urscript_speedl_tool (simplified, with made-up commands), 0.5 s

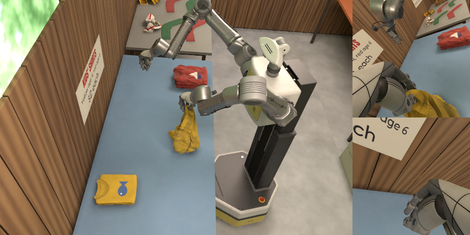R -138 1276 1555, 0 100 0, -80 0 60, 4, tips 17 39 134, 25 60 135, 6 61 136, -11 61 131. L 119 1254 1196, 1 100 0, 62 0 -78, 0, tips 19 -50 131, 27 -63 136, 7 -62 135, -11 -56 132. Base. Camera 1590, 3 74 67, 100 -4 0

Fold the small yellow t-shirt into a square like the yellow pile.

right: speedl(in_tool([0.017, -0.011, 0.044, 0.00, 0.00, -0.65]), a=5)
right: rq_move(223)
right: set_thumb([-0.004, -0.013, 0.002])
right: set_index([0.000, 0.011, 0.001])
right: set_middle([0.000, 0.012, 0.001])
right: set_ring([0.000, 0.012, 0.000])
left: speedl(in_tool([-0.028, 0.014, -0.085, 0.00, 0.00, 0.03]), a=5)
left: rq_move(255)
left: set_thumb([0.000, 0.000, 0.000])
left: set_index([0.000, 0.000, 0.000])
left: set_middle([0.000, 0.000, 0.000])
left: set_ring([0.000, 0.000, 0.000])
set_base([0.000, 0.000, 0.000])
